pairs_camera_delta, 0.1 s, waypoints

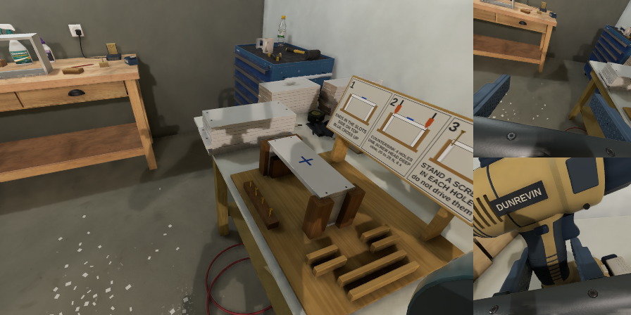R 726 24 674, 59 -33 74, 78 45 -42, 50. L -434 29 250, -17 -30 94, 98 -13 14, 110. Base. Head -22 36. Camera 512, 0 -81 -58

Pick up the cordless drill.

R: position x=+2 y=-12 z=-19 rotation rx=+0.0 ry=+0.1 rz=+0.1 grip=-10 | L: position x=+1 y=+0 z=+0 rotation rx=+0.0 ry=+0.7 rz=+0.5 | base forward=+0 left=+0 turn_left=+0.0 | head pan=+0.4 tilt=+0.9
